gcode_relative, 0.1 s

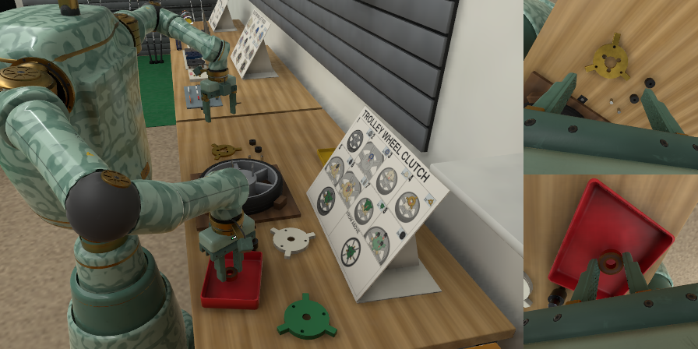R 385 -230 30, -1 0 -100, -71 -70 0, 34. L 284 397 128, 1 0 -100, 71 71 0, 92. Base. Camera 501 -909 679, -5 86 -51, 100 6 -1

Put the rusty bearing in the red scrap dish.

T1 G91 G1 X-0.2 Y-0.1 Z-4.9 A0.0 B0.0 C0.0 S0.3
